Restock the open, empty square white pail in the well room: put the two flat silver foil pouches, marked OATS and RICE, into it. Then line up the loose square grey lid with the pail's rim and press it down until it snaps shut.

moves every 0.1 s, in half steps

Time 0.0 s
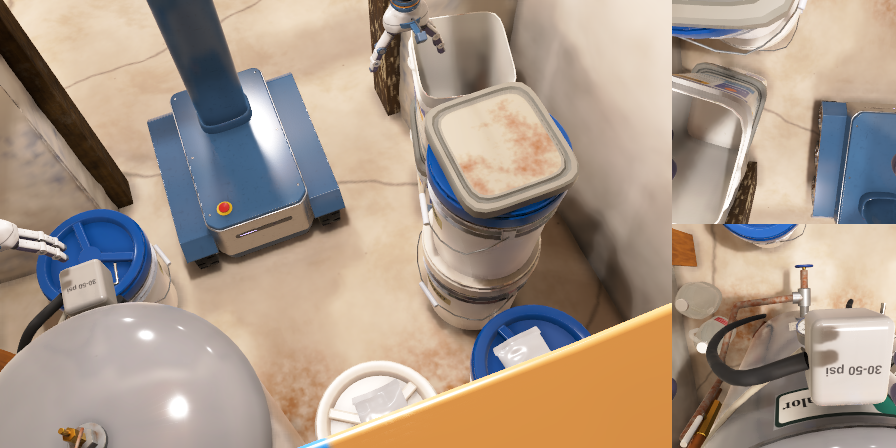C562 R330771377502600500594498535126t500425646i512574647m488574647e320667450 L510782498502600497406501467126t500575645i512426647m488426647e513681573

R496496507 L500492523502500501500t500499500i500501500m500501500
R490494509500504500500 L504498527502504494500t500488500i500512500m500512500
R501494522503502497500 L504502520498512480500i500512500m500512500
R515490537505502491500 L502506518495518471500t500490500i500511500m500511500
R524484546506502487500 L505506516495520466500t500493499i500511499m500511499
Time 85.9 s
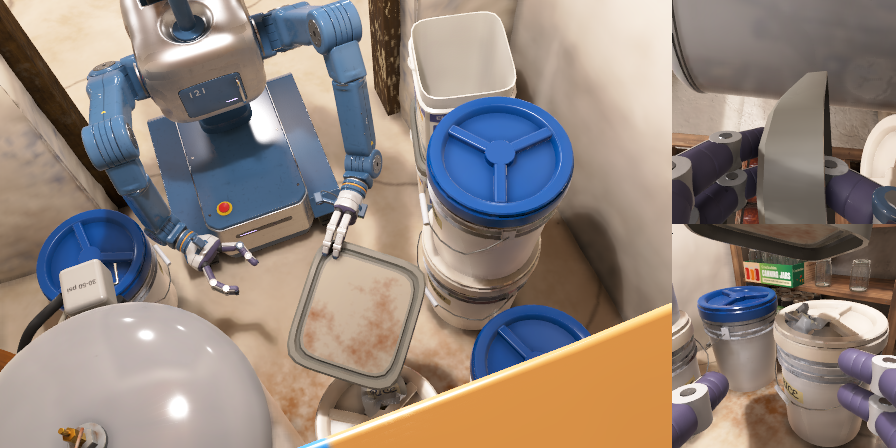C562 R407874415585520451450500414066t500458646i512540646m488540646e353781457 L465838410469507405495600509007t500512645i512487645m488490644e471765512

R499456502e504474493 L501454503e499478478
R499458502e504476493 L499458502e499480478
R499458502e504476493 L499458504e499480478
R499458504e504476493 L499458504e499480478
R499458502e505476491 L501456503e499480478
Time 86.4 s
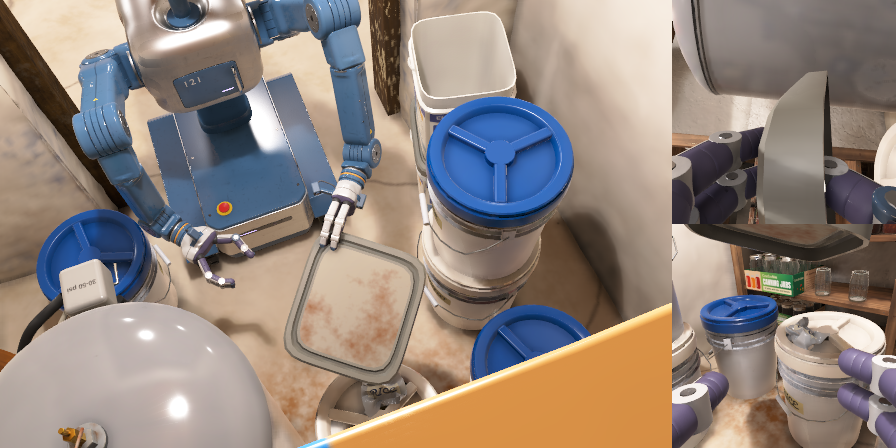C562 R407862415585520451450500414066t500458646i512540646m488540646e353770457 L465826410469507405495599509007t500512645i512487645m488490644e471754512

R499456502e504474493 L501454503e499480478
R499456502e504476493 L499456504e499480478
R499458504e504476493 L499458504e500480477
R499456504e504474493 L499456504e500480477
R499454502e504474493 L499454502e500478477
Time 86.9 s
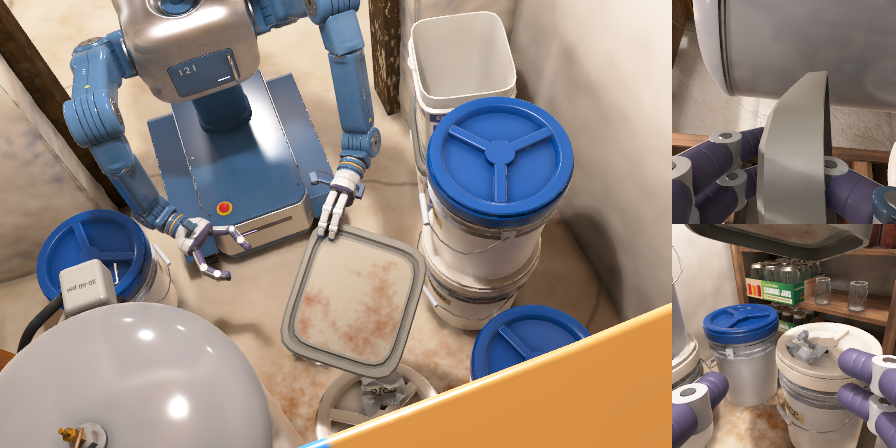C562 R407852415585520451450500414066t500458646i512540646m488540646e353759457 L465816410469507405495599509007t500512645i512487645m488490644e471743512

R499454502e503474492 L499454502e500478477
R499458504e503476491 L499456502e500480477
R499458504e505476491 L501456503e500480477
R499454502e504472493 L501452504e499476478
R499454502e504472493 L501452504e499478478
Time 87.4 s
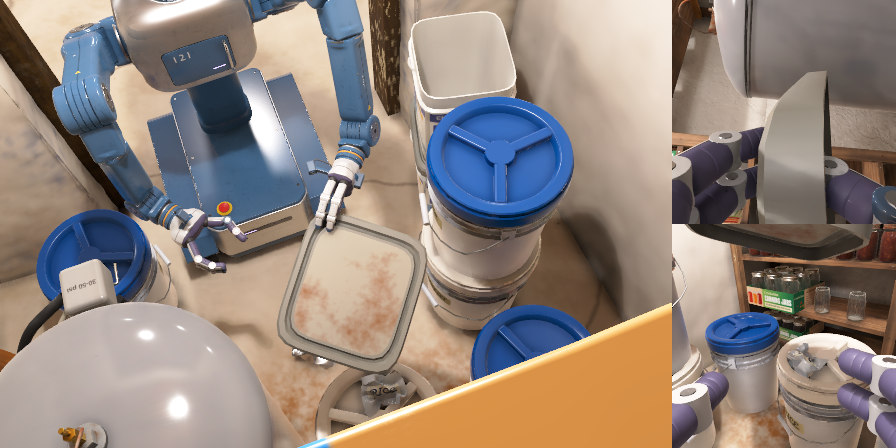C562 R407841415585520451450500414066t500458646i512540646m488540646e353748456 L465805410469507405495599509007t500512645i512487645m488490644e471732512

R499454502e503474492 L499452504e497478478
R499456504e504476493 L499456502e498480476
R499456504e504476493 L499456502e498480476
R499456504e504476493 L499456504e498480476
R499458502e505476491 L499456504e498480476
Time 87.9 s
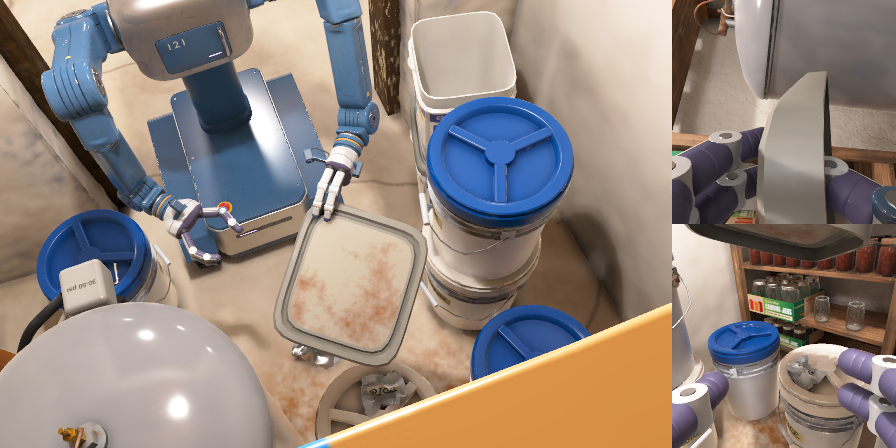C562 R407831415585520451450500414066t500458646i512540646m488540646e353737457 L465795410469507405495599509007t500512645i512487645m488490644e471721513

R499454502e504474493 L499452504e498478476
R499456504e504474493 L501454503e500480477
R499454504e504472493 L501452504e500480477
R499456504e505476491 L501456504e498480474
R499452502e504472493 L499452504e498478476
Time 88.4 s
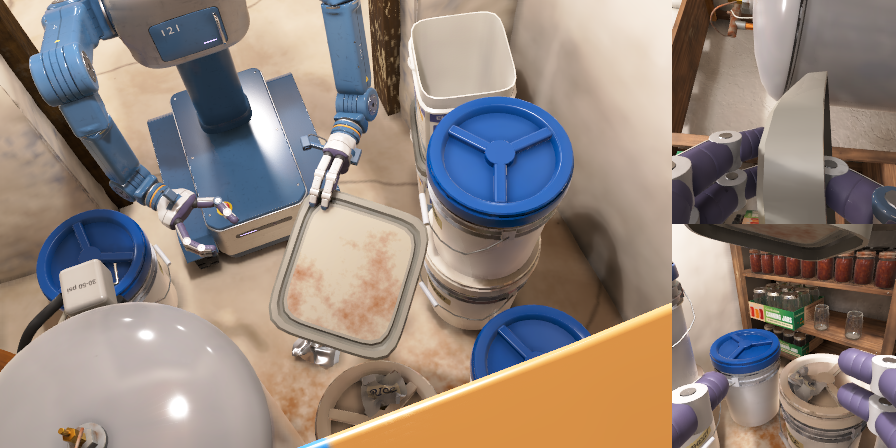C562 R407818415585520451450500414066t500458646i512540646m488540646e353726457 L465782410469507405495599509006t500512645i512487645m488490644e471710513

R499456502e504476493 L499456502e498482474
R499458504e504476493 L499456504e498482474
R499456504e504476493 L501456504e498482474
R499454504e504474493 L501452503e498480474
R499456504e505476491 L499454504e498480474
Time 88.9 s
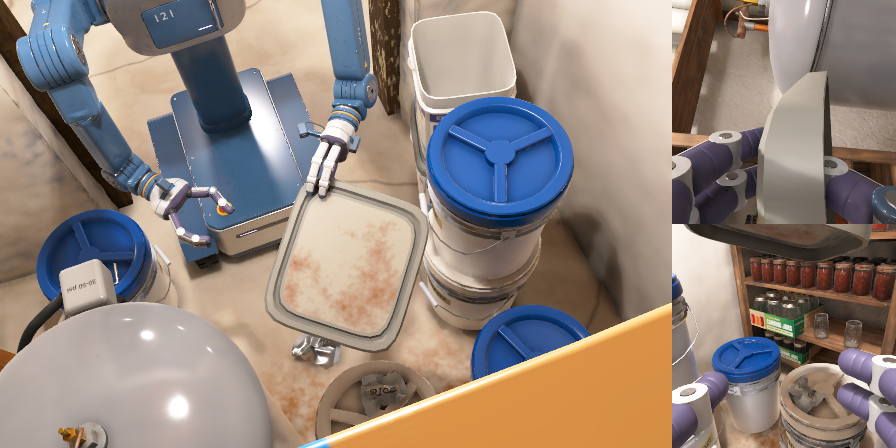C562 R407807415585520451450500414066t500458646i512540646m488540646e353714457 L465771410469507405495599509007t500512645i512487645m488490644e471699513

R499456504e505476491 L499454504e496480473
R499454502e504474493 L499454504e498480474
R499454504e504474493 L501454504e498480474
R499454504e505474491 L501454504e498480474
R499458504e506478489 L501456504e497482472
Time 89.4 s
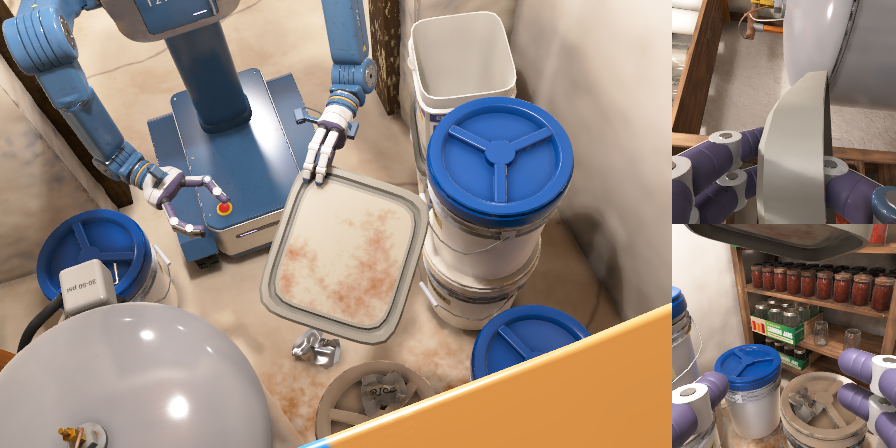C562 R407796415585520451450500414066t500458646i512540646m488540646e353703457 L465760410469507405495599509007t500512645i512487645m488490644e471687513

R499464504e506484487 L499462504e498486468
R499470504e506490489 L499470504e498494470
R499476502e505496491 L499476502e497502472
R499486504e504506493 L501484504e496512473
L501488504
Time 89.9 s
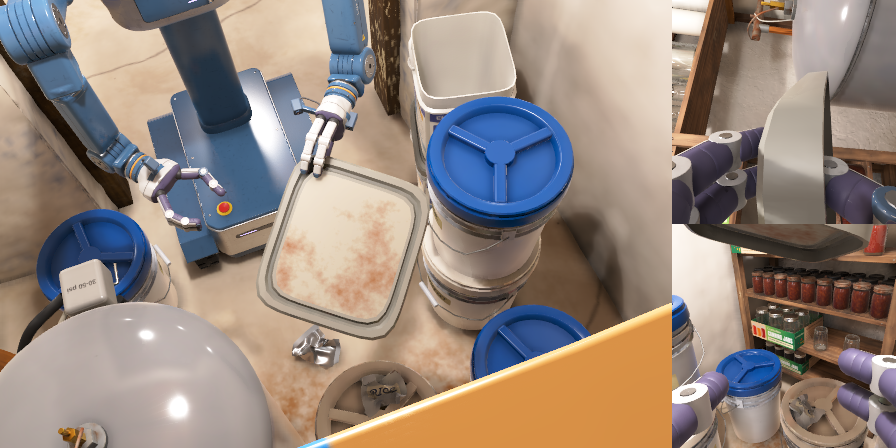C562 R407789415585520451450500414066t500458646i512540646m488540646e353697456 L465754410469507405495599509007t500512645i512487645m488490644e471680512

R499496504
hold
hold
hold
R499496504 L513502506497488497500
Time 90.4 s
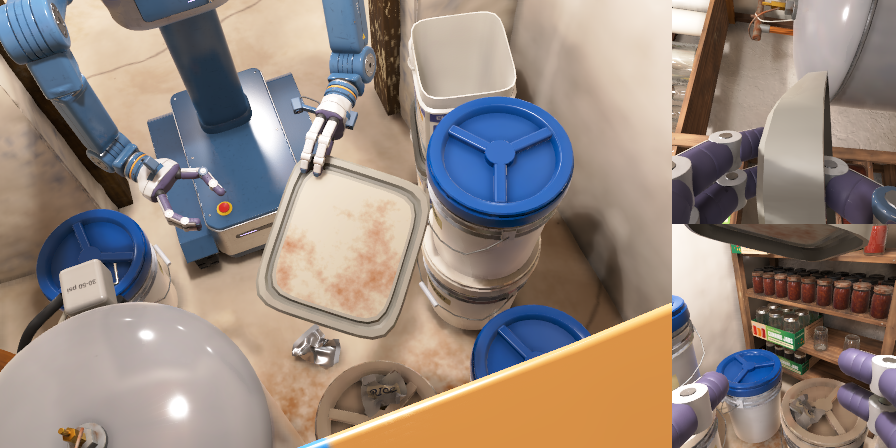C562 R407789415585520451450500414066t500458646i512540646m488540646e353697456 L465753410469507405495600509007t500512645i512487645m488490644e471680512

L526508511496474492500
L533512514494468492500
L533510514494468492500
L535512514494468492500
L533512514497468490500
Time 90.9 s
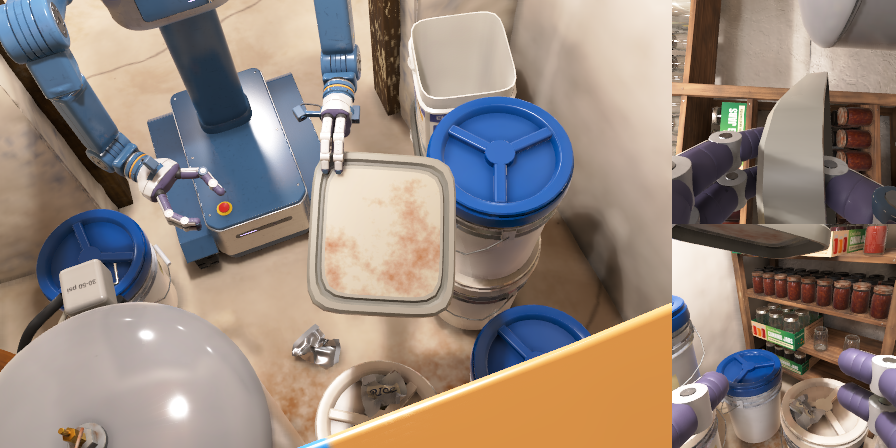C562 R407789415585520451450500414066t500458646i512540646m488540646e353696456 L475757412496505400500600505007t500512645i512487645m488490644e468680510

L533512514496468492500
L533514514496466492500
L534514512494466492500
L532512511495466490500
L532512511497468490500
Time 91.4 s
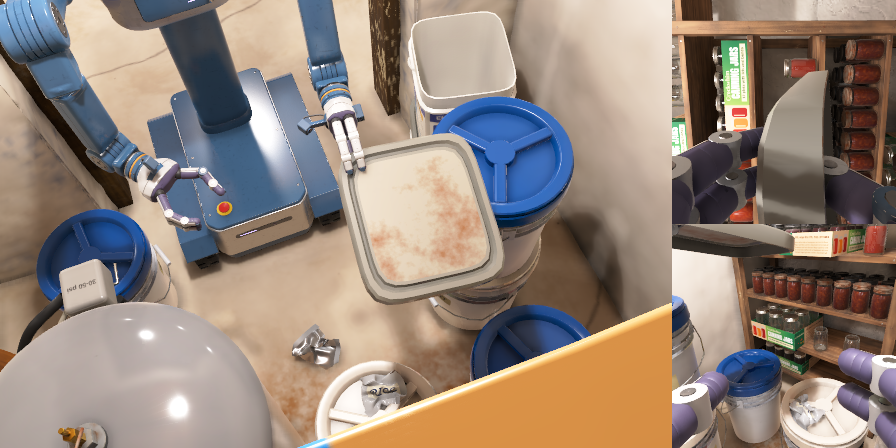C562 R407789415585520451450500414066t500458646i512540646m488540646e353696456 L484761415526502403506600503007t500512645i512487645m488490644e461683503

L532512511496468492500
L532514513494468492500
L532514513495468490500
L531516515497468490500
L532518517496468492500t500473484i500525486m500520489
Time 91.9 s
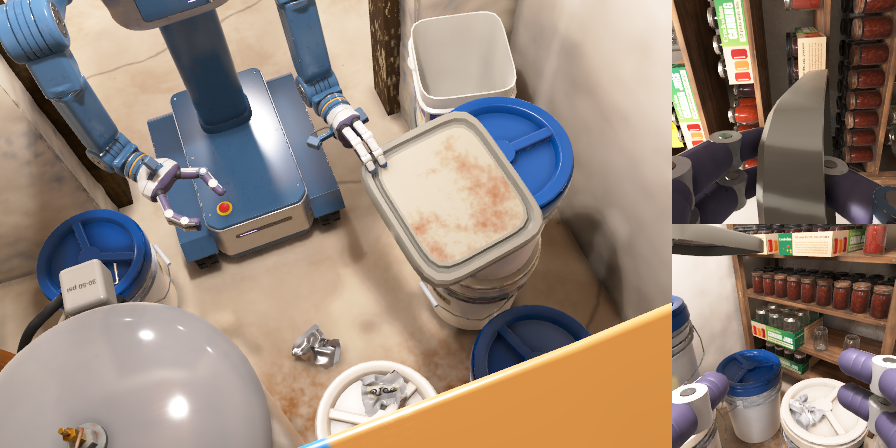C562 R407789415585520451450500414066t500458646i512540646m488540646e353696456 L493765417549497413511599503007t500512645i512487645m488490644e453689496

L531520519496466492500
L531522521496466492500
L530524523497468490500
L530526525495468490500
L529528527494468492500
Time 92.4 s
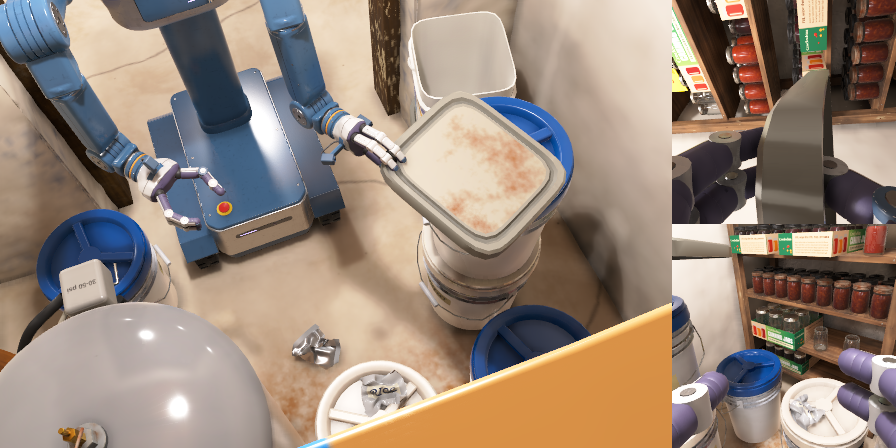C562 R407789415585520451450500414066t500458646i512540646m488540646e353696456 L503772423573490432518598504006t500511644i512487645m488490644e449699490

L530530529496468492500
L529530531497468490500
L529532531497468490500
L528532531496468492500
L529532533496468492500
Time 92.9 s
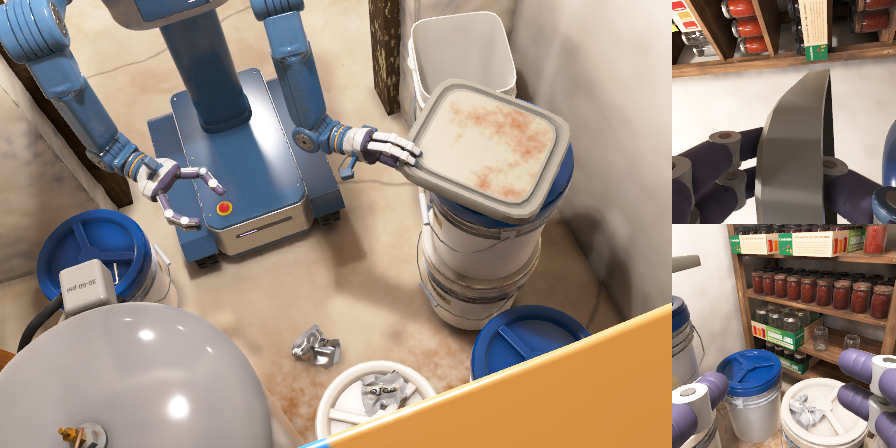C562 R407789415585520451450500414066t500458646i512540646m488540646e353696456 L511780430587484453522597506006t500511644i512486645m488490644e449712485

L525534532496470492500
L524536527498474493500
L518538521500480494500
L511538517499486496500
L504540512
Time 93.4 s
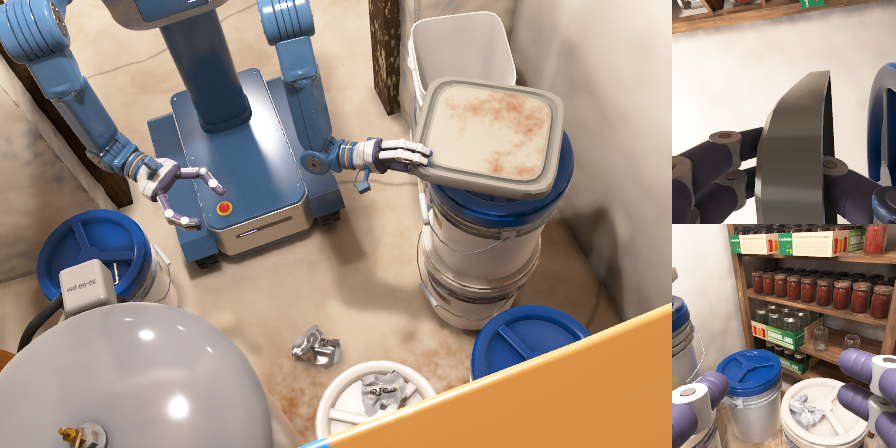C562 R407789415585520451450500414066t500458646i512540646m488540646e353696456 L517790436594479473525596510006t500511644i512486645m488490644e452726483

L502542507501498498500
L501544504
L499540504
L499524504
hold
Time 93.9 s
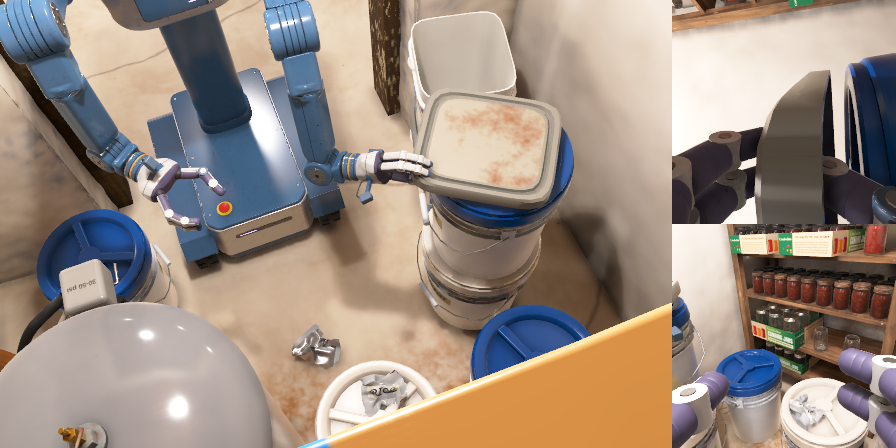C562 R407789415585520451450500414066t500458646i512540646m488540646e353696456 L517801437594478474525596510006t500511644i512486645m488490644e454737484

hold
hold
hold
L497502503
L495508502
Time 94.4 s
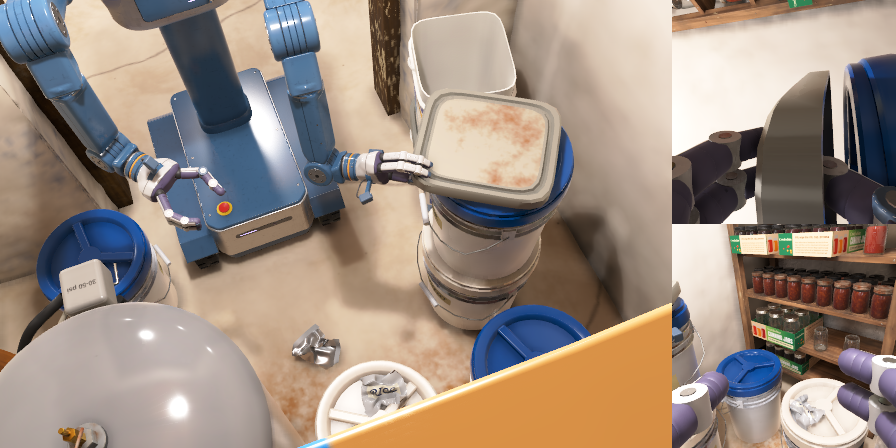C562 R407789415585520451450500414066t500458646i512540646m488540646e353696456 L517802437594478474525596510006t500511644i512486645m488490644e454737484

L495510502
L495508502
L495510502
L495510502
L496510501
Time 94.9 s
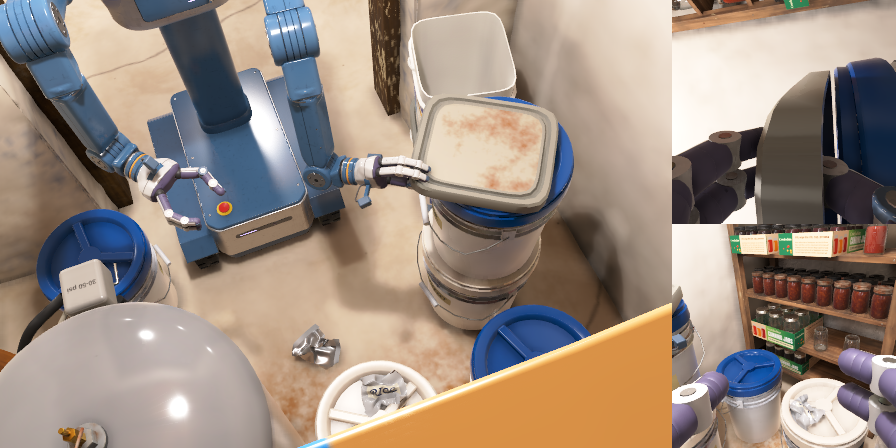C562 R407789415585520451450500414066t500458646i512540646m488540646e353696456 L516805436594478474525596510006t500511644i512486645m488490644e453741484

L497510503t500480490i500520490m500516492
L497506503t500493497i500507497m500506498
Lt500501500i500499500m500499500
Lt500503500i500497500m500497500
Lt500504500i500495500m500495500
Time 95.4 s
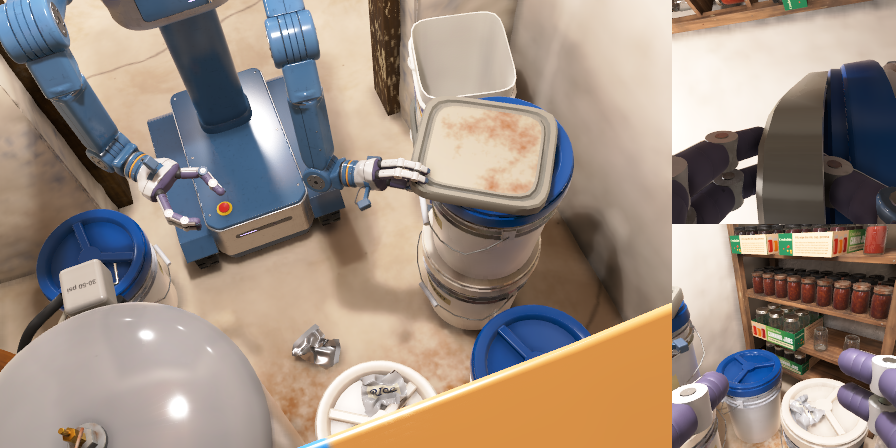C562 R407789415585520451450500414066t500458646i512540646m488540646e353696456 L516806436594478474525596510012t500515645i512484646m488487645e453743484

Lt500519500i500482500m500481501
Lt500528500i500478501m500475502
Lt500521500
Lt500510500
Lm500495500
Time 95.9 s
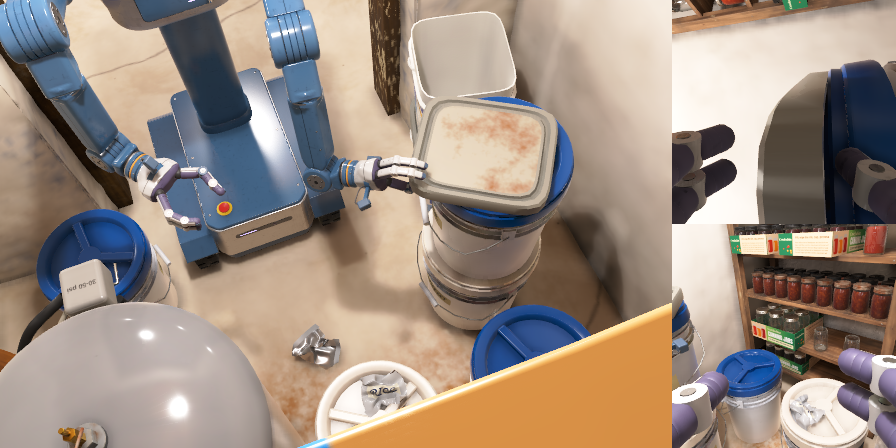C562 R407789415585520451450500414066t500458646i512540646m488540646e353696456 L516806436594478474526596510061t500540645i512462647m488462647e453743484

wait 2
L497498503
hold
L495498502
hold
L494500504
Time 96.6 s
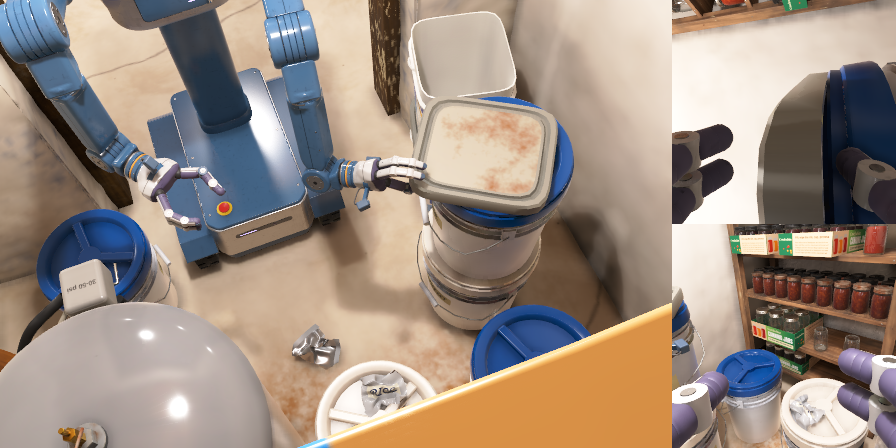C562 R407789415585520451450500414066t500458646i512540646m488540646e353696456 L515807436594478474526596510062t500540645i512461647m488461647e453743484

hold
L497498503
L497498501
L495498502
hold
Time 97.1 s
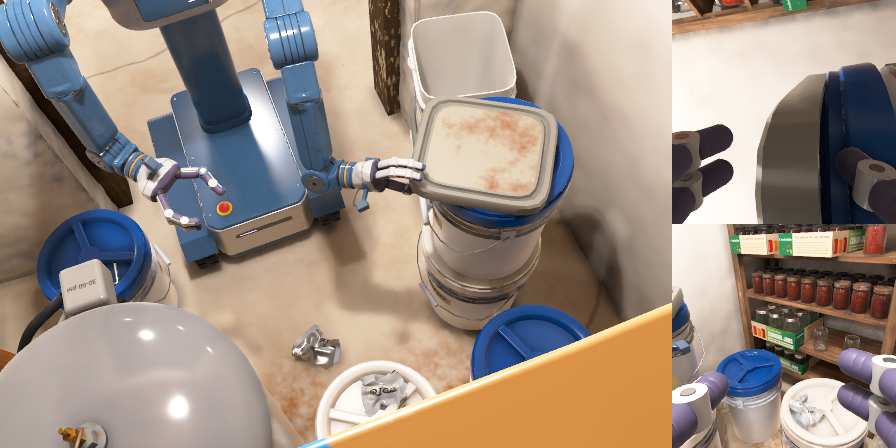C562 R407789415585520451450500414066t500458646i512540646m488540646e353696456 L515807435594478474526596510062t500540645i512461647m488461647e452744484

L495498502
hold
L495498502
L488498504
L480498504
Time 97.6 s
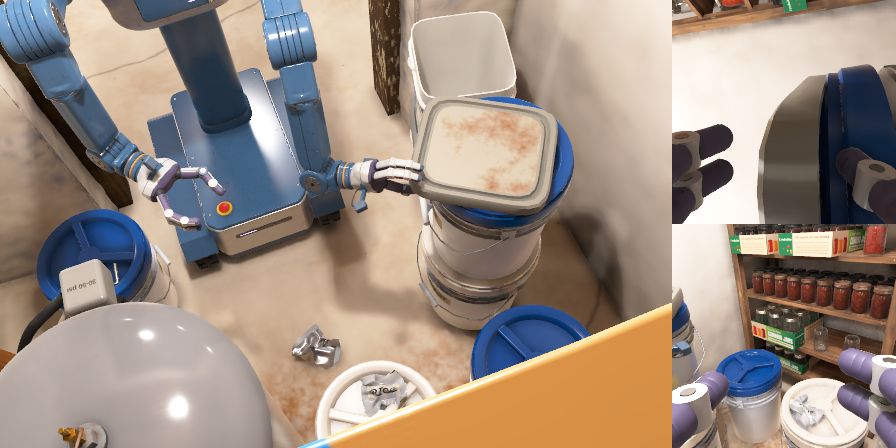C562 R407789415585520451450500414066t500458646i512540646m488540646e353696456 L513807435594478474526596510062t500540645i512461647m488461647e451744484

L469498504
L459498503
L451498502
L450496504
L450496504
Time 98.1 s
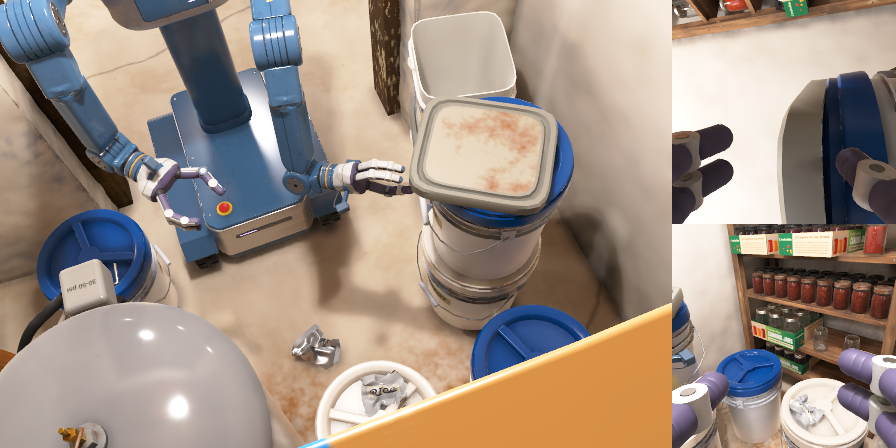C562 R407789415585520451450500414066t500458646i512540646m488540646e353696456 L504807435594478474526596510062t500540645i512461647m488461647e444744483

L454498503
L472498503
L488498504
hold
hold
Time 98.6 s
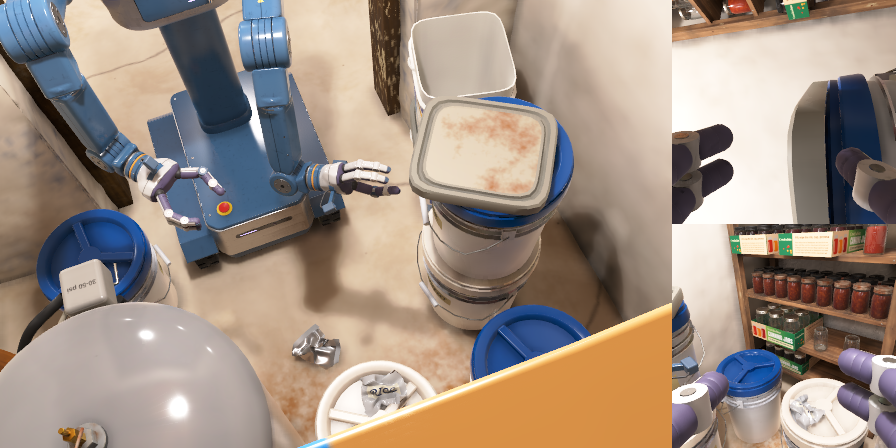C562 R407789415585520451450500414066t500458646i512540646m488540646e353696456 L497807435594478474526596510062t500540645i512461647m488461647e440744482

L498486489494506511500t500512500i500488500m500488500
L495474473487512519500t500524500i500476500m500476500
L495462460483516524500t500533500i500471501m500471501
L497458459483518526500t500523500i500480500m500480500
L500454458480520529500i500486499m500487499
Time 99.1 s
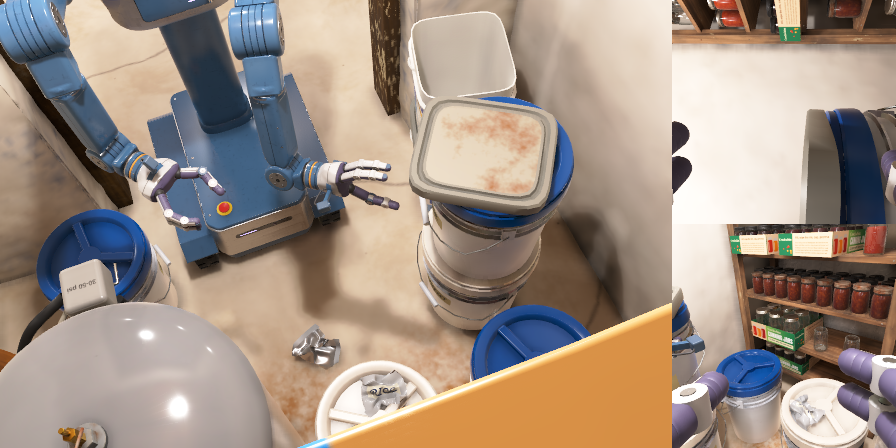C562 R407789415585519451450500414066t500458646i512540646m488540646e353696456 L497801427593489466511599498123t500572646i512432648m488432648e438732481

L499454460480520529500t500504499i500494499m500494499
L499454460480520529500t500501499
L499452460480520529500t500501500
L498452461481518530500
L498452461481518530500
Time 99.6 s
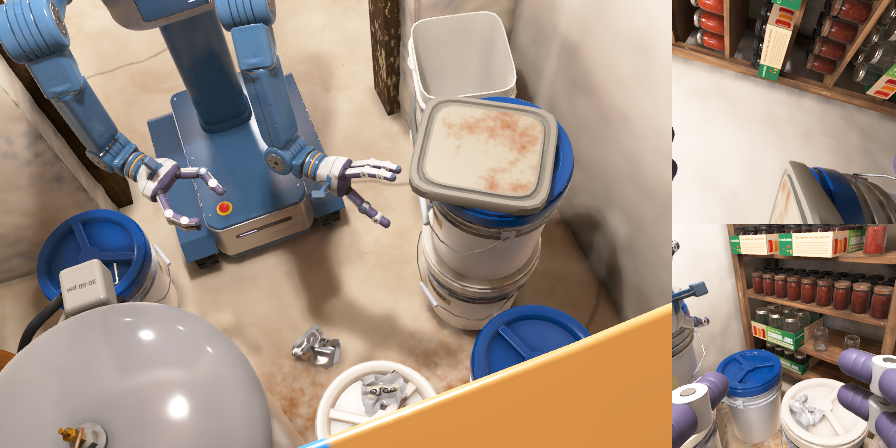C562 R407789415585519451450500414066t500458646i512540646m488540646e353696456 L497790415587505450484597481126t500576645i512426647m488426647e436714483

L496452461481518530500t500499500
L495452460481518530500
L494454462481518530500
L491454463481518530500
L490452463481518530500
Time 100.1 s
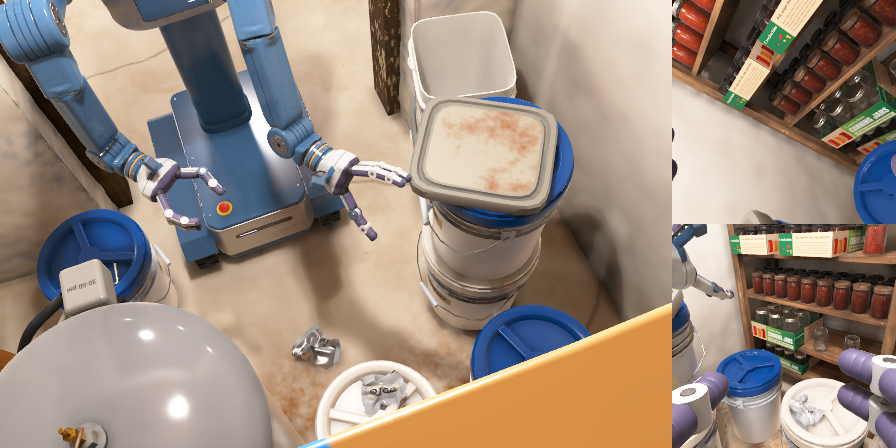C562 R407789415585519451450500414066t500458646i512540646m488540646e353696456 L496779404575517436455584470126t500575645i512426647m488426647e437700488

L488450462481520530500
L488450462481520530500
L485448463483518532500
L483446463483518532500
L483444463483518530500
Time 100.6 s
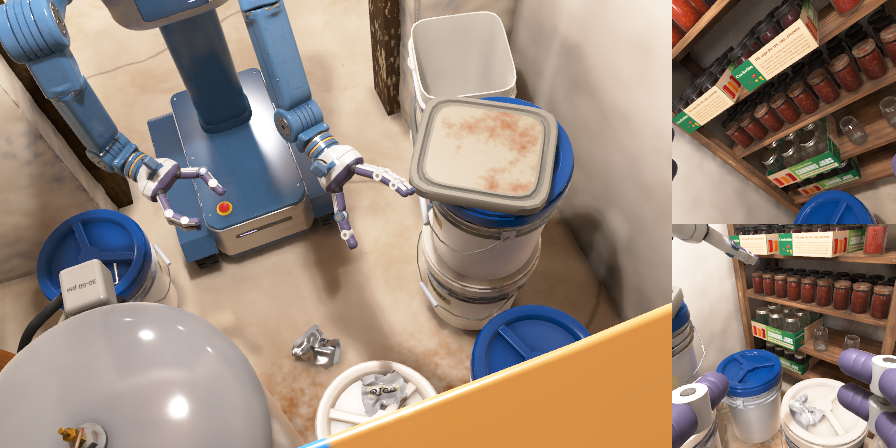C562 R407789415585520451450500414066t500458646i512540646m488540646e353696456 L492766393558523422430563467126t500575645i512426647m488426647e440690493

L483446464483518530500
L483442463483518532500
L483440463485516533500
L484438461485516533500
L484436461484516535500
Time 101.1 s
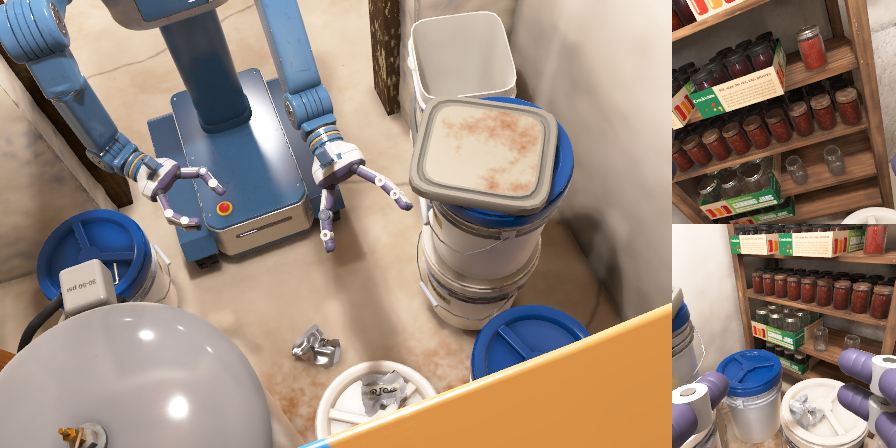C562 R407789415585520451450500414066t500458646i512540646m488540646e353696456 L487752382539525411411536471126t500575645i512426647m488426647e444684497

L486438461485514533500
L488446466486512529500
L490456473488508523500
L492474487493504514500
hold
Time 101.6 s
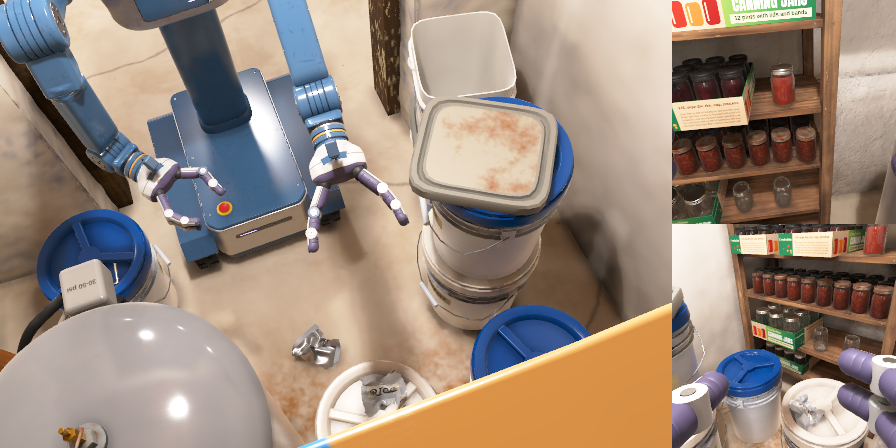C562 R407789415585520451450500414066t500458646i512540646m488540646e353696456 L485740373525522406403512477126t500575645i512426647m488426647e448684499

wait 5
L496498505
hold
L497498503
hold
hold
R499502504 L496500505
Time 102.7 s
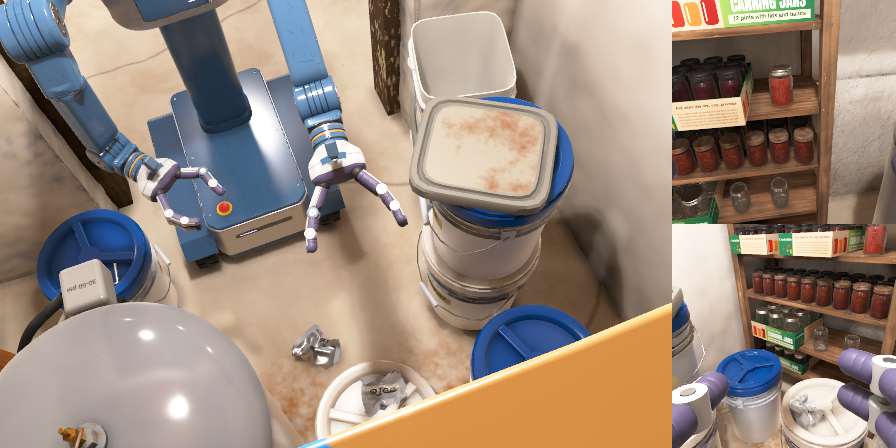C562 R407789415585520451450500414066t500458646i512540646m488540646e353696456 L485740373525522406403511477126t500575645i512426647m488426647e448684498

R499508504e504528493 L496506505e515548475
R499516502e504534493 L499514504e515558475
R499522502e504540493 L499522504e517566476
R499528502e504546493 L499528504e515570475
R499534504e504552493 L499534504e515576475
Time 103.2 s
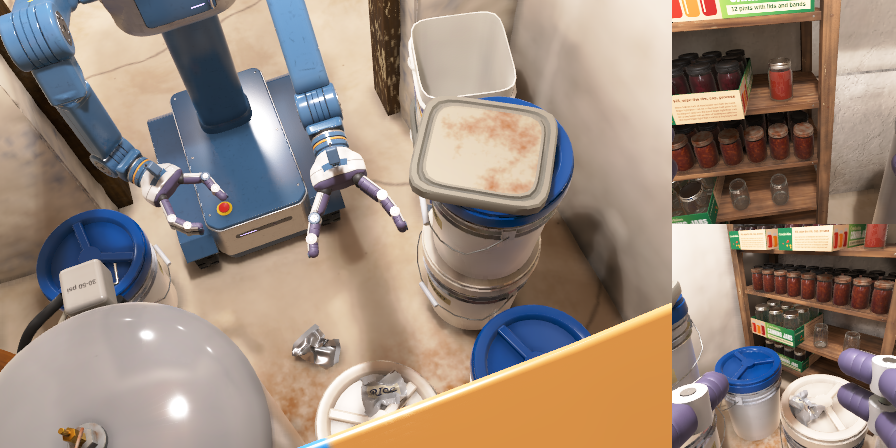C562 R407795415585520451450500414066t500458646i512540646m488540646e353701456 L485746373525522406403511477126t500575645i512426647m488426647e448688498

R499540504e504560493 L497540503e515582475
R499546504e505564491 L497544503e515584475
R499552504e506570489 L499552504e515588474
R499550502e506568489 L499548504e515586474
R499542502e504562493 L499542504e515582475
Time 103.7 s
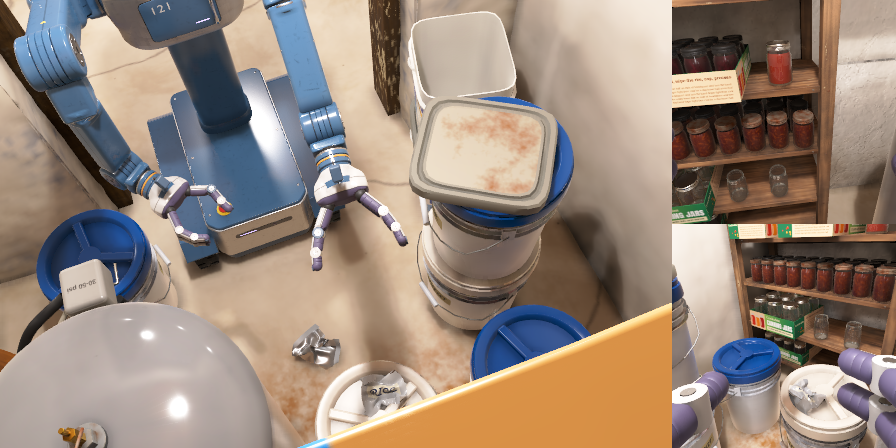C562 R407808415585519451450500414066t500458646i512540646m488540646e353714455 L485759373525522406403511477126t500575645i512426647m488426647e448700498

R499542504e504560493 L496538505e514580477
R499540504e504560493 L496540505e514580477
R499538502e504558495 L499536504e514578477
R499538502e504556495 L499538504e514578477
R501540504e504558495 L498538506e513580479
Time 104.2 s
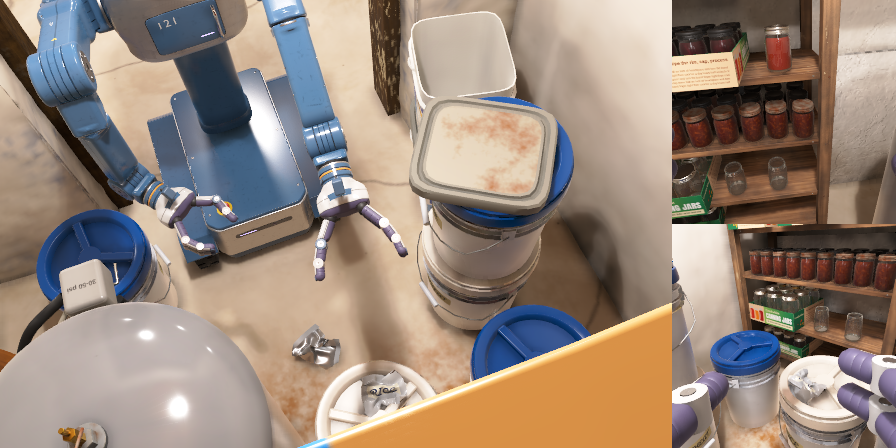C562 R407817415585520451450500414066t500458646i512540646m488540646e353725455 L485769373525522406403511477126t500575645i512426647m488426647e448711498

R499540504e504560495 L498540506e513582479
R499542504e504562495 L499542504e514584477
R499546502e504564493 L499544504e514584477
R499546502e504566493 L497546503e514584477
R499548504e504566493 L497546503e514584477
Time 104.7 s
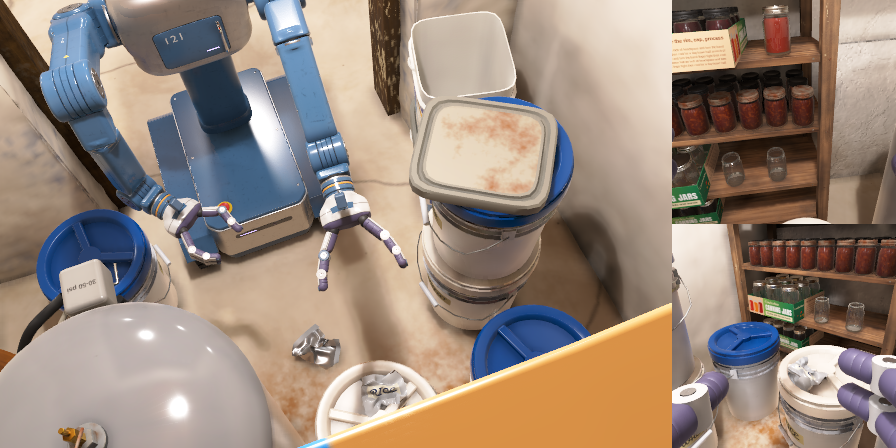C562 R407830415585520451450500414066t500458646i512540646m488540646e353737455 L484782373525522406403511477126t500575645i512426647m488426647e448723498

R499544504e504562493 L499542504e514582477
R499542504e504560493 L499540504e513580479
R499540502e504558495 L499538504e513578479
R499542502e504560493 L497542503e513580479
R499542502e504560493 L499542504e513580479
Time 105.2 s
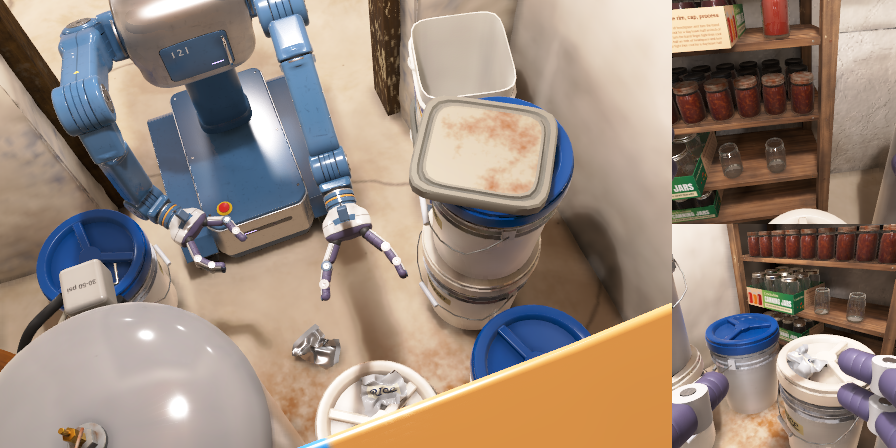C562 R407842415585520451450500414066t500458646i512540646m488540646e353748455 L484793373525522406403511477126t500575645i512426647m488426647e448735497

R499542504e504560495 L499542504e513578479
R499538502e504556495 L499536504e513576481
R499542504e504562493 L497542503e513580479
R499540502e504560493 L497540503e513578479
R499544502e504562493 L499544504e513578479
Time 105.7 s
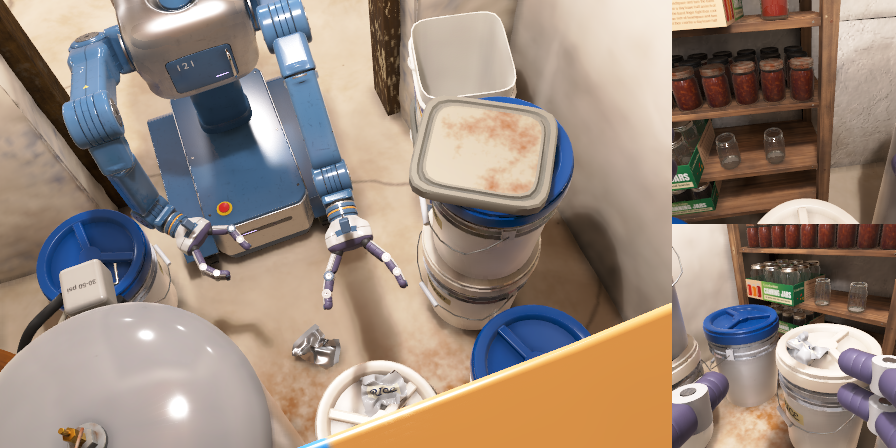C562 R407852415585519451450500414066t500458646i512540646m488540646e353759455 L484803373525522406403511477126t500575645i512426647m488426647e448747497

R499542502e504560495 L499540504e513578481
R499544502e504562493 L499544504e513580479
R499542502e504560495 L499542504e513578481
R499544502e504562493 L499544504e513578481
R499542504e504560493 L499540504e513576481
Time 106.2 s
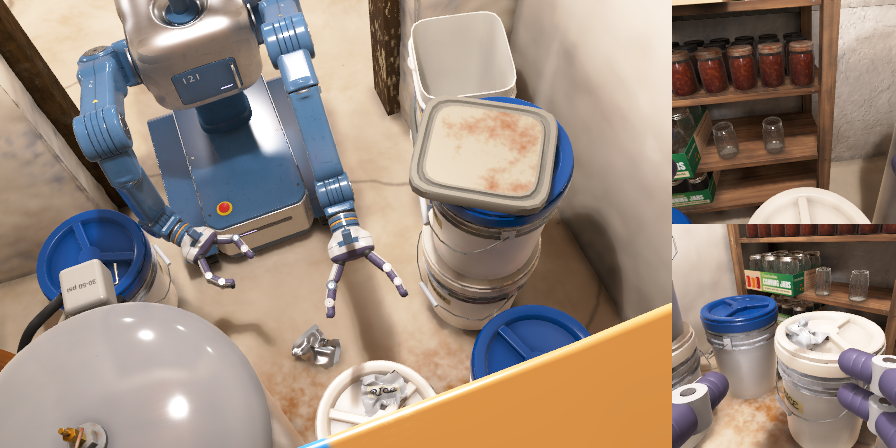C562 R407865415585520451450500414066t500458646i512540646m488540646e353771455 L484816373525522406403511477126t500575645i512426647m488426647e448759497

R499540504e504558493 L499540504e511576480
R499540502e504560493 L499540504e511576480
R499542502e504560493 L499542504e511576480
R499542502e504560493 L499542504e511576480
R499540502e504558495 L499540504e511574480
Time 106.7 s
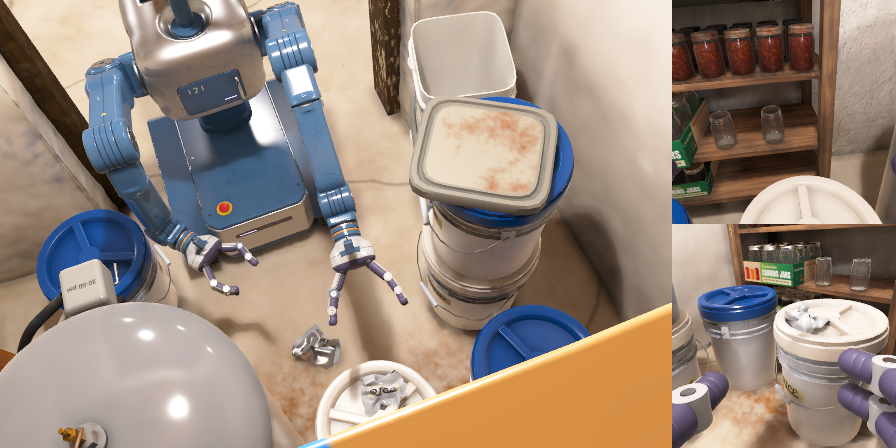C562 R407876415585520451450500414066t500458646i512540646m488540646e353782455 L485827373525522406403511477126t500575645i512426647m488426647e448770497

R499540502e504558495 L499538504e510574482
R499540502e504558495 L499540504e510574482
R499538502e504556495 L497538503e510574482
R499534502e503552497 L497534503e510572484
R499528502e503546499 L499526504e510566484
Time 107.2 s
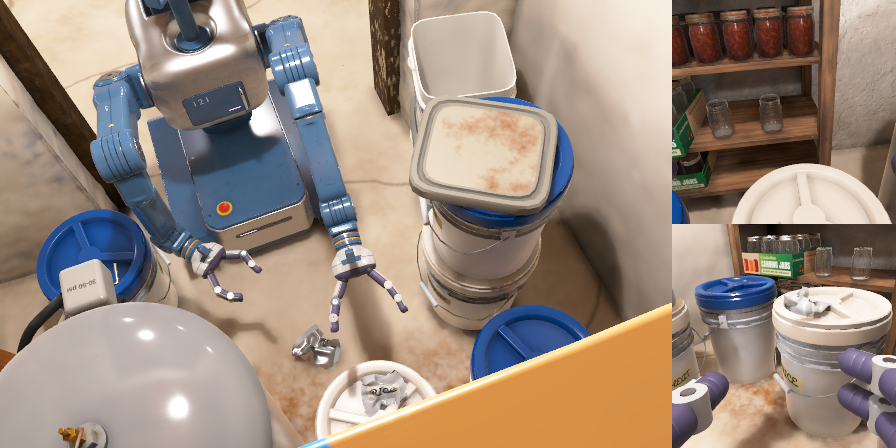C562 R407886415585519451450500414066t500458646i512540646m488540646e353793455 L484838373525522406403511477126t500575645i512426647m488426647e448781497

R499520504e503538497 L499520504e512556483
R499514504e504532493 L499512502e510546482
R499508502
L499502504
hold
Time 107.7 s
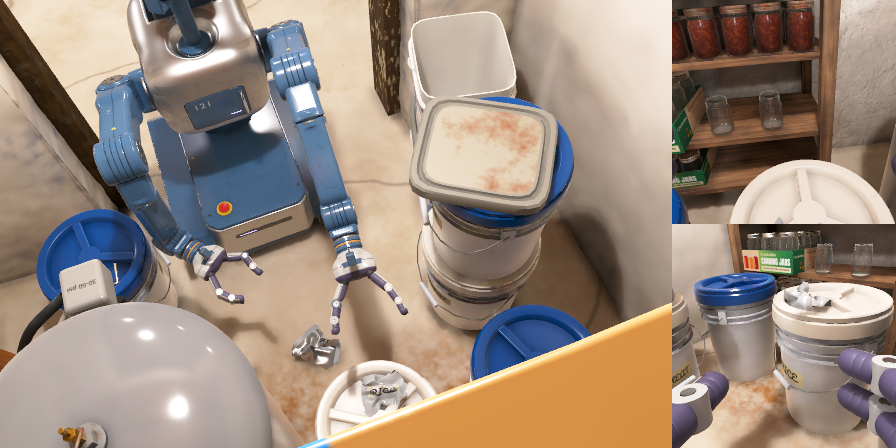C562 R407889415585519451450500414066t500458646i512540646m488540646e353797456 L484840373525522406403511477126t500575645i512426647m488426647e448785498

hold
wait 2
R499504502e504522495 L499504504e510536482
R499514502e504532495 L499514502e510546482
R499524502e504542495 L499524502e510556482
R499534502e504552493 L499534502e510566482
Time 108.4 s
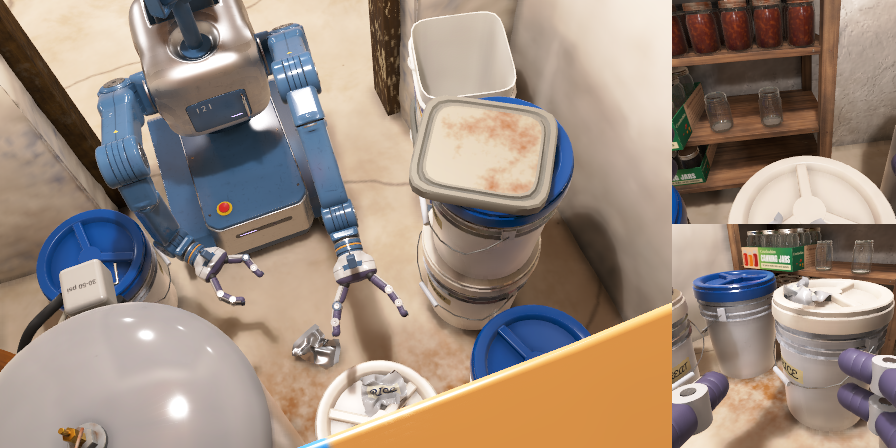C562 R407893415585520451450500414066t500458646i512540646m488540646e353800456 L485844373525522406403511477126t500575645i512426647m488426647e448788497

R499544502e504560493 L499542504e510572482
R499554502e506570489 L499552504e511580480
R499552502e506570489 L497554503e511580480
R499550502e505568491 L497550501e511578480
R499544502e504562493 L499546502e510574482
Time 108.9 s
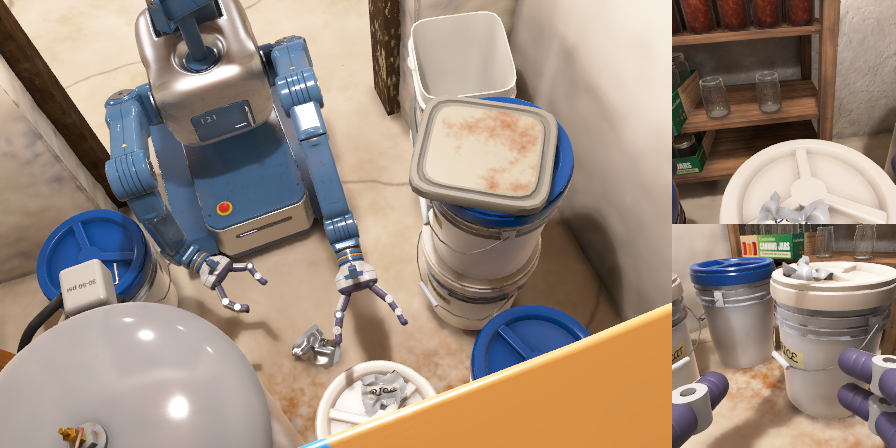C562 R407905415585520451450500414066t500458646i512540646m488540646e353813455 L484856373525522406403511477126t500575645i512426647m488426647e448800497

R499540502e504558495 L499540504e510570484
R499540502e504558495 L499540504e510572484
R500542500e504560495 L499540504e510572484
R500544500e504560495 L499544502e510574482
R499544502e504560493 L499544502e510572482
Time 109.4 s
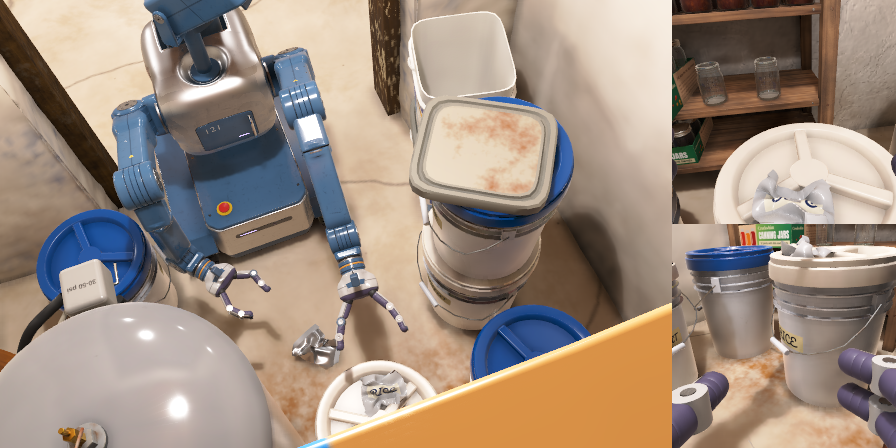C562 R407918415585520451450500414066t500458646i512540646m488540646e353824455 L484869373525522406403511477126t500575645i512426647m488426647e449812497

R499542502e504558493 L499542502e510570484
R499538502e504556495 L499536504e509566486
R499538502e504556495 L499536504e509568486
R499540502e504558495 L499540504e509570486
R499542502e504558495 L499544502e510572484
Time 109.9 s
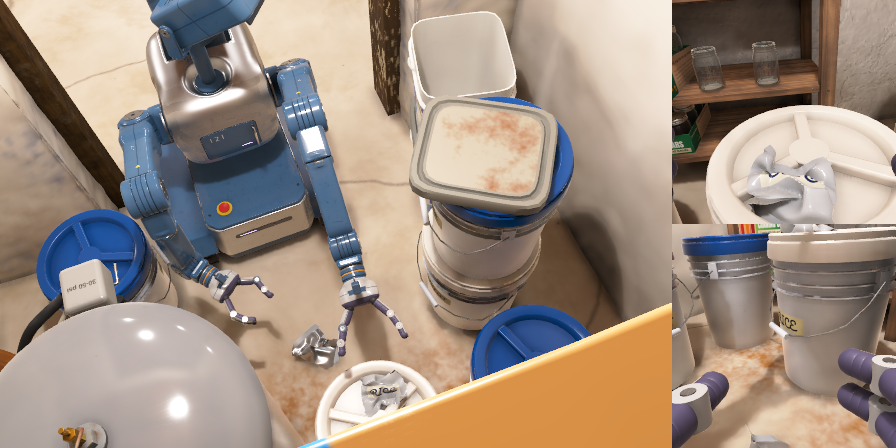C562 R407928415585520451450500414066t500458646i512540646m488540646e353835455 L484879373525522406403511477126t500575645i512426647m488426647e449823497

R499544502e504560495 L499544502e510572484
R499542502e504560495 L499542502e510570484
R500540500e504558495 L499540502e509568486
R500540500e504558495 L499538504e509568486
R499540502e503558497 L499540504e508568488
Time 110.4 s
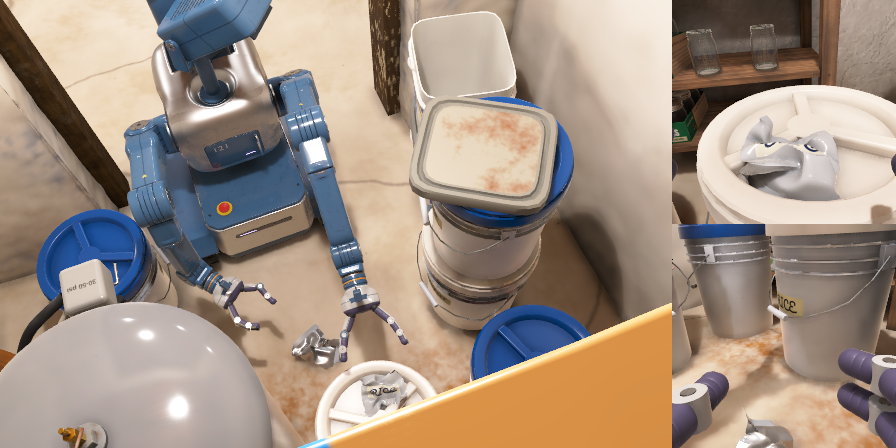C562 R407940415585520451450500414066t500458646i512540646m488540646e353847455 L484892373525522406403511477126t500575645i512426647m488426647e449835497

R499530502e503548499 L499530502e508562490
R499518502e503536499 L499518502e508550488
R500508500
hold
hold
